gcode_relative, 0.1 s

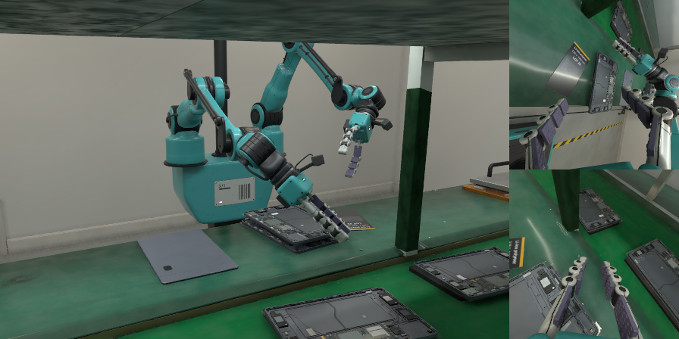R 908 -100 56, 53 53 -66, 71 -71 0, 30. L 674 96 145, 37 -64 -67, 39 -55 74, 100. Camera 1630 -668 403, -87 43 -22, 44 90 0

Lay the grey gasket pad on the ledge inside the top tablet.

T1 G91 G1 X-0.4 Y3.0 Z-0.1 A-0.2 B0.1 C0.3 S30.2
